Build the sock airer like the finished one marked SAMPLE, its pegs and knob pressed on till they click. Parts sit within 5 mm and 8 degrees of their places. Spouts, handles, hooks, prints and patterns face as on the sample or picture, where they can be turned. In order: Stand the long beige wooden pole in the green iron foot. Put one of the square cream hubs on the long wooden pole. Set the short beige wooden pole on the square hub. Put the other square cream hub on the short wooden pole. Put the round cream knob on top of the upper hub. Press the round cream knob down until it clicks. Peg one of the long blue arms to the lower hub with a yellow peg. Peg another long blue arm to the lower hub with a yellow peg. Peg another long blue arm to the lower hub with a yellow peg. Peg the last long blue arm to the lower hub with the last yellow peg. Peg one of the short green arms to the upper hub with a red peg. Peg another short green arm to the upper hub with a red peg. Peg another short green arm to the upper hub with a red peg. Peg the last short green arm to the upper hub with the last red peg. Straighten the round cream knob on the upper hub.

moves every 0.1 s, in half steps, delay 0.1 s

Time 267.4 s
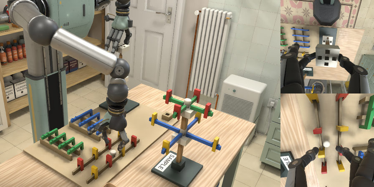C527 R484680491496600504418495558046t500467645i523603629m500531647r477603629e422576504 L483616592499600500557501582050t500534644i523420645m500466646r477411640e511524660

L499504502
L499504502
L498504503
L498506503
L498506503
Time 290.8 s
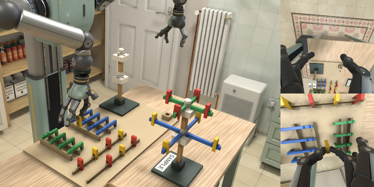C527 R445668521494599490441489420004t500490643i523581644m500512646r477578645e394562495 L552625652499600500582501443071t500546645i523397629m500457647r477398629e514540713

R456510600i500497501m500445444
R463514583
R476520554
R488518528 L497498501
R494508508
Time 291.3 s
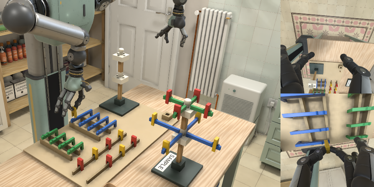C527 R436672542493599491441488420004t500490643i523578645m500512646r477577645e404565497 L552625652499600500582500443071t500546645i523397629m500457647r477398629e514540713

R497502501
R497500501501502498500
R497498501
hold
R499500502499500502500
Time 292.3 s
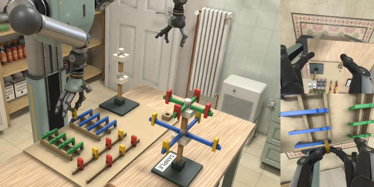C527 R437674543493599488440486421004t500490643i523578645m500512646r477577645e409567499 L552625652499600500582500443071t500546645i523397629m500457647r477398629e514540713

R496518499
R498516499t500536473m500445443
R498516499
R497512501
R497510501
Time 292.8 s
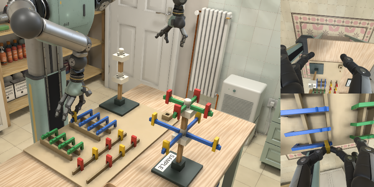C527 R436678543493599488440486421004t500491643i523578645m500512646r477577645e410569499 L552625652499600500582500443071t500546645i523397629m500457647r477398629e514540713

hold
Rt500535475
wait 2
R497512501499500502500
R499516502496498502500
R497520501
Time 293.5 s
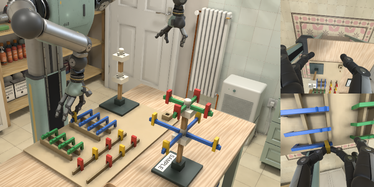C527 R437679543492599487440485421004t500491642i523578645m500512646r477577645e412570499 L552625652499600500582500443071t500546645i523397629m500457647r477398629e514540713

R497520498500500500500
R497520498t500537472m500445446
R495524497
hold
hold
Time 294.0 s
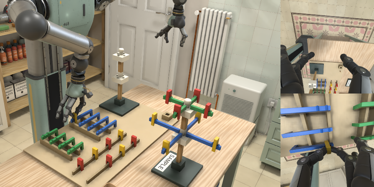C527 R437681544492599486440484421004t500493641i523578645m500514645r477577645e413571500 L552625653499600499582500443071t500546645i523397629m500457647r477398629e514540713

hold
Rt500534474
R493518495
R493506495
R493488495
R495466497
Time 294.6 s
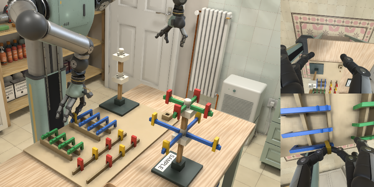C527 R437680543491599486440484421004t500493641i523578645m500514646r477577645e412571499 L552626652499600500582500443071t500546645i523397629m500457647r477398629e514540713

R502444501501502498500
R531438504501516496500e502450508
R564444505499532494500e527436524
R591442504500544493500e536440532
R607438503501550491500e537448535
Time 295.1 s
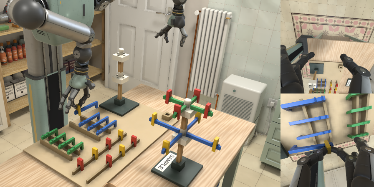C527 R444668544493599488431486429004t500493641i523578645m500514646r477577645e413560502 L552625652499600500582500443071t500546645i523397629m500457647r477398629e514540713

R611434503501552491500e541442543
R606434504501550491500e539452541
R603434505501550491500e537468538
R606432504503552492500e542468545
R608434506503552492500e548464554
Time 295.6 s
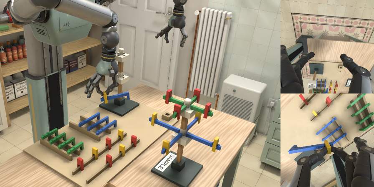C527 R476649545495600493404493474004t500493641i523578645m500514646r477577645e426545515 L552625652499600500582500443071t500546645i523397629m500457647r477398629e513540713

R608436508503552492500e551476557
R605446521503556492500e557482566
R603456537503562492500e563490574
R596470561505566493500e567510575
R590486581505570493500e569518583
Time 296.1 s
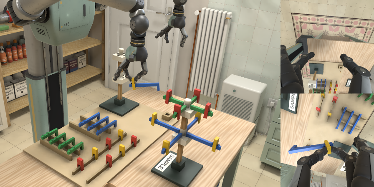C527 R507634552498600498404499528004t500493641i523578645m500514646r477577645e441541533 L552625652499600500582501443071t500546645i523397629m500457647r477398629e514540713

R583496588505572493500e564524587
R577498593506570495500e560536587
R561500602508572496500e551532585
R544498613508576496500e540526580
R518498619509576497500e526518561
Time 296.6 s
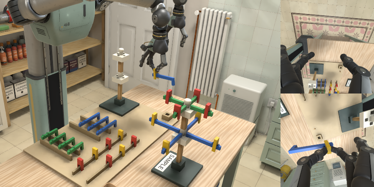C527 R528633578502600504444497583004t500493641i523578645m500514646r477577645e456547556 L553625652499600500582500443071t500546645i523397629m500457647r477398629e513540713

R493498624510574500500e516514545
R480498622510574500500e511508537
R468500618512574501500e511510527
R441502600512574503500e504516491
R414504570512574503500e495510458
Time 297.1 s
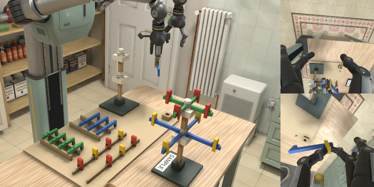C527 R527633609506599510503490599004t500493641i523578645m500514646r477577645e458549564 L552625652499600500582500443071t500546645i523397629m500457647r477398629e513540713

R399504528512564503500e483502433
R394506503509552504500e475494427
R419514491508534503500e482500449
R453520495505518503500
R478514500502508504500
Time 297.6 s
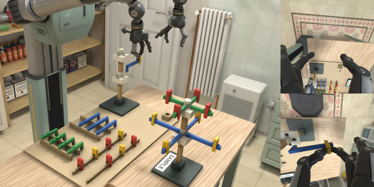C527 R502636617510598516554482582004t500493641i523578645m500514646r477577645e453550547 L552625652499600500582500443071t500546645i523397629m500457647r477398629e514540713

hold
R497500501
R496500499500500500500
hold
hold
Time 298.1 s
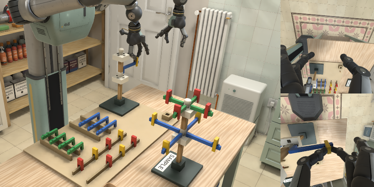C527 R501637618509598516556482581004t500493641i523578645m500514646r477577645e454551547 L553626652499600500582501443071t500546645i523397629m500457647r477398629e514540713

hold
R498498499
R497498498502502497500
R496498495505502493500
R496502495
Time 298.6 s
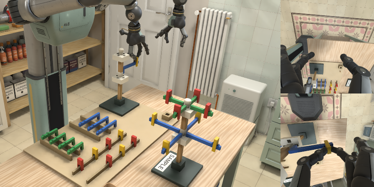C527 R501637617510598517556480580004t500493641i523578645m500514646r477577645e453551544 L553626652499600500582500443071t500546645i523397629m500457647r477398629e514540713

R497504498
R497504501
R497504501
R497504501
R496504499
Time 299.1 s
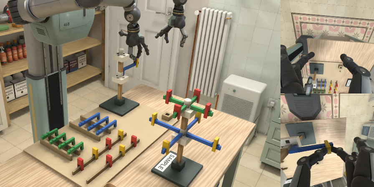C527 R501639617512598518556479580004t500493641i523578645m500514646r477577645e453552544 L552625652499600500582500443071t500546645i523397629m500457647r477398629e514540713

R496506499
R497508498
hold
hold
hold
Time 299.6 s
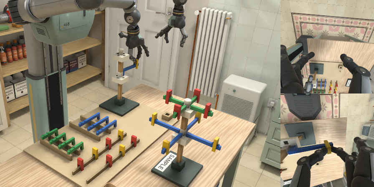C527 R501641617512598518556479580004t500493641i523578645m500514646r477577645e453553544 L552625652499600500582500443071t500546645i523397629m500457647r477398629e514540713

R496498499
hold
R494498498
hold
hold
R497498498
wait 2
L493496486498490503500t500499500
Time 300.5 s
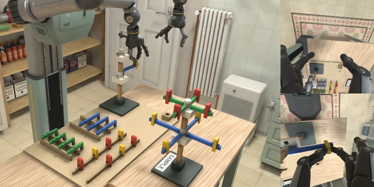C527 R501640617512598518556479580004t500493641i523578645m500514646r477577645e453553544 L552625652499600500582500443071t500546645i523397629m500457647r477398629e514540713

R495496497501500498500 L490496469497478508500t500496500i500501501m500506500r500501501
L488494446495464514500t500499500i500499500m500500499r500499500
L483492425496450519500m500499500e521490441
L479490410499440523500
L473490402501434527500m500499500
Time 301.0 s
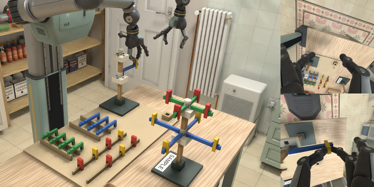C527 R501640616512598518556478580004t500493641i523578645m500514646r477577645e453553543 L549624639488599495595511472069t500544645i523397629m500458647r477397629e518539701

L468490398505434532500
L462488392511434534500
L455488389517436536500e514504394
L448490392521440536500e506500388
L440488396528444536500e497500380
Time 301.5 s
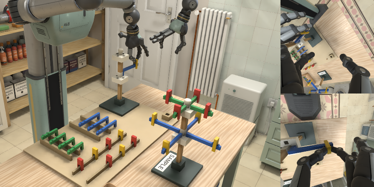C527 R501640616512598518556478580004t500493641i523578645m500514646r477577645e453553543 L540622610462592490586539533069t500544645i523398630m500457647r477398630e523540675

L432488398536448536500e484498368
L424488405544452535500e468498355
L417488412551458532500e453502349
L423490428550468527500e442504361
L431492445546478522500e441508385
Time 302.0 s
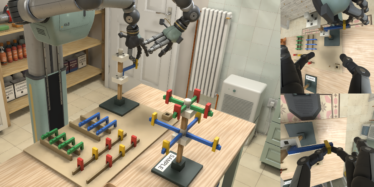C527 R501640616512598518556478580004t500493641i523578645m500514646r477577645e453553543 L520618584437578502548537580069t500544645i523398630m500457647r477398630e513540639

L433494457541482518500e458512423
L432510475533486513500e488518468
L432526493523490509500e507524490
R499500502 L443536505511494505500e520528506
L452538513503498502500
